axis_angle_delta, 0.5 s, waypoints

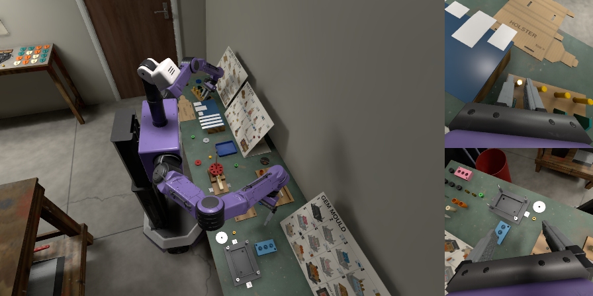R 432 -407 205, -40 -39 -83, -70 72 0, 94. L 306 620 46, -53 -30 -79, -50 87 0, 24. Base. Camera 183 -778 1171, 13 62 -78, 99 -16 4

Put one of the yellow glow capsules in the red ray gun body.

left position: 0.0 0.0 0.9; gripper: 0.0
base: 0.0 0.0 0.0
